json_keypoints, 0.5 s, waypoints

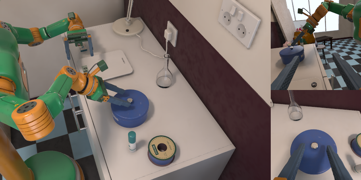R 437 -185 105, 74 -1 -67, -2 -100 0, 52. L 343 75 127, -12 -99 -7, -99 12 0, 80. Camera 270 -745 771, 24 64 -73, 94 -35 0
{"right": {"points": [348.3, -183.4, 185.7, 438.0, -149.1, 105.3, 436.7, -220.8, 105.3]}, "left": {"points": [357.4, 193.4, 135.3, 293.1, 80.7, 127.1, 392.4, 68.5, 126.7]}}

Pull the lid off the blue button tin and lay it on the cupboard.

{"right": {"points": [351.0, -184.4, 182.4, 440.7, -150.2, 102.0, 439.4, -221.8, 102.0]}, "left": {"points": [357.4, 193.3, 135.4, 293.1, 80.6, 127.1, 392.4, 68.3, 126.8]}}
